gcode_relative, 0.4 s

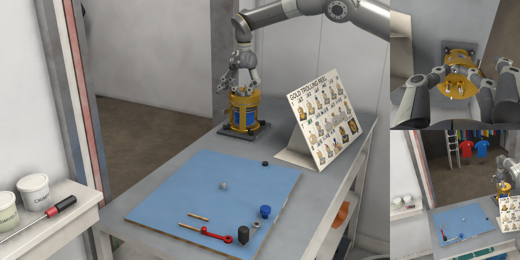R 787 -33 1007, 0 0 -100, 100 6 0, 16, tips 0 -22 175, 30 96 176, 0 18 177, -30 94 176. Base. Camera 98 1320 1522, 52 -75 -41, -83 -56 -4

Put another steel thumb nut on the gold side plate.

G91 G1 X-0.2 Y0.2 Z0.3 A0.0 B0.0 C24.0 S22.8
M100 (thumb) 0.0 -7.4 1.2
M100 (middle) 0.0 8.2 1.9
